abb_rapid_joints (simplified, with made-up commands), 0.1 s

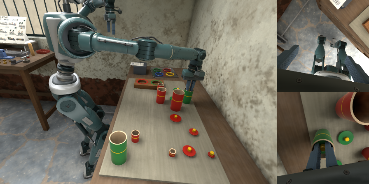R joints 87 44 -98 44 -85 82 -65, 584 -448 919, -1 0 -100, -91 42 0, 12. L joints 128 48 -93 123 -55 97 -104, 313 163 1160, 0 0 -100, 0 -100 0, 110. Torso joints 410. Base. Camera -18 -962 1321, 40 76 -51, 90 -44 4
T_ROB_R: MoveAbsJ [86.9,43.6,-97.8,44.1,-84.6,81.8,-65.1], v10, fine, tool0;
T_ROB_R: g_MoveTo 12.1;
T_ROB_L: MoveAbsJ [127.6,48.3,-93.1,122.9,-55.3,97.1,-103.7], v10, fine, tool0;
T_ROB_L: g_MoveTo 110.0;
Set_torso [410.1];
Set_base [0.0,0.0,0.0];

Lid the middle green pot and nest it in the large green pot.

T_ROB_R: MoveAbsJ [86.9,43.6,-97.8,44.2,-84.6,81.8,-65.1], v10, fine, tool0;
T_ROB_R: g_MoveTo 27.1;
Set_base [0.0,0.1,0.0];
